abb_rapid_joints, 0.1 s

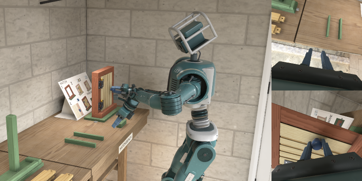R joints -1 38 12 86 22 -4 -106, 562 -540 182, 98 -22 1, -11 -51 -85, 32. L joints 89 74 -99 134 56 -60 54, 427 238 200, 53 -16 -83, -27 -96 1, 30. Torso joints 444. Base. Camera 201 1813 804, 8 -96 -25, -100 -9 4
T_ROB_R: MoveAbsJ [-0.6,38.0,11.8,86.4,22.1,-3.6,-106.3], vmax, fine, tool0;
T_ROB_R: g_MoveTo 32.4;
T_ROB_L: MoveAbsJ [88.7,73.6,-99.2,134.1,56.2,-60.3,54.4], vmax, fine, tool0;
T_ROB_L: g_MoveTo 29.9;
Set_torso [444.4];
Set_base [0.0,0.0,0.0];

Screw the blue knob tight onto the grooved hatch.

T_ROB_R: MoveAbsJ [0.4,36.1,13.5,86.6,34.5,-6.0,-92.4], vmax, fine, tool0;
T_ROB_R: g_MoveTo 24.5;
Set_base [0.1,0.0,0.0];
